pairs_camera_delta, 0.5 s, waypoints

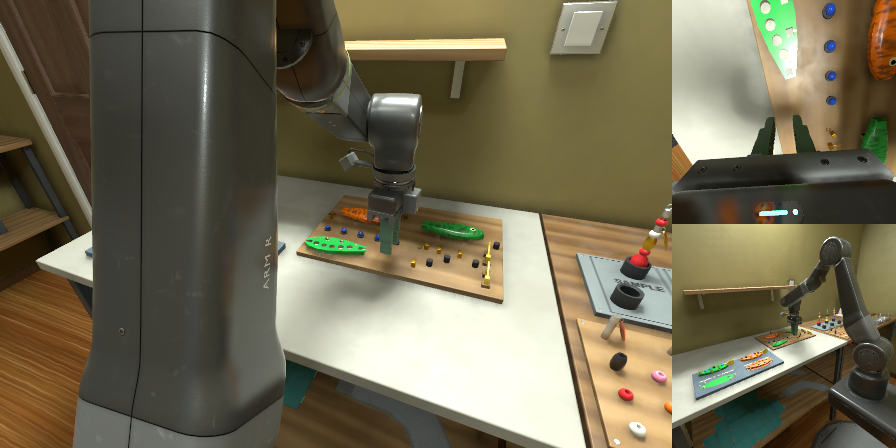R 99 34 609, 3 85 53, 47 -48 74, 24. Base. Camera 421, -3 -85 -53

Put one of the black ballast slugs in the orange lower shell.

position x=+77 y=+11 z=+7 rotation rx=+0.2 ry=+0.6 rz=-0.1 | base forward=+0 left=+0 turn_left=+0.0
